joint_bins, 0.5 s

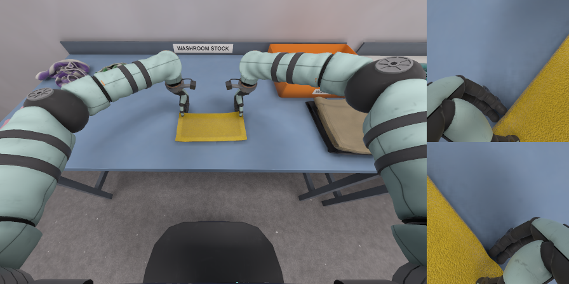R joints 102 38 -97 65 122 -78 61, 608 -108 827, -50 -6 -87, 86 11 -50, 28, tips 12 19 104, 18 60 105, 3 60 105. L joints 88 39 -72 66 109 -94 67, 609 125 827, -49 5 -87, -86 11 50, 29, tips 13 -19 104, 18 -60 105, 3 -60 105. Torso joints 174. Base. Head 0 46. Camera 185 0 1275, 52 0 -85, 0 -100 0

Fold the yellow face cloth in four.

128 123 132 110 135 119 118 88 128 128 128 128 128 128 128 128 128 133 122 131 109 132 123 117 89 128 128 128 128 128 128 128 128 128 128 128 128 128 128 128
